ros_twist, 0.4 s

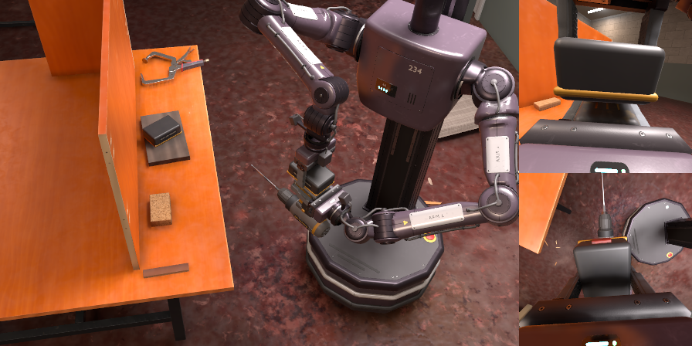R 417 -90 261, -1 -3 -100, -98 18 0, 74. L 406 -116 206, -21 -97 12, -98 21 0, 62. Camera 1380 408 1423, -56 -39 -73, -58 81 1

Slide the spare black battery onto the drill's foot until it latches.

right_twist: {linear: {x: -0.008, y: 0.015, z: -0.007}, angular: {x: -0.01, y: 0.00, z: -0.06}}
right_gripper: {position: 0.064}
left_twist: {linear: {x: 0.000, y: 0.000, z: 0.000}, angular: {x: 0.00, y: 0.00, z: 0.00}}
left_gripper: {position: 0.052}
